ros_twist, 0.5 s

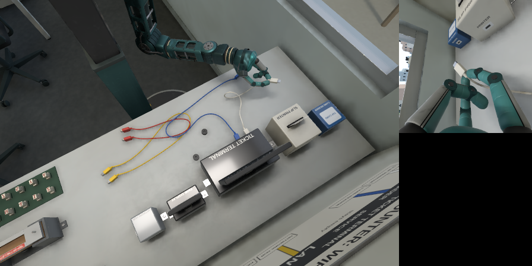R 367 -361 100, 54 -70 -47, -25 41 -88, 16, tips 0 29 104, 10 6 151, -7 4 149. Base. Camera -76 -677 798, 15 34 -93, 87 -50 -5

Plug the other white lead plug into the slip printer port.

twist: {linear: {x: -0.033, y: -0.036, z: -0.023}, angular: {x: 0.25, y: -0.01, z: -0.61}}
gripper: {position: 0.000}
thumb: {thumb_x: 0.000, thumb_y: 0.000, thumb_z: 0.000}
index: {index_x: 0.000, index_y: 0.000, index_z: 0.000}
middle: {middle_x: 0.000, middle_y: 0.000, middle_z: 0.000}
cmd_vel: {linear: {x: 0.000, y: 0.000}, angular: {z: 0.000}}
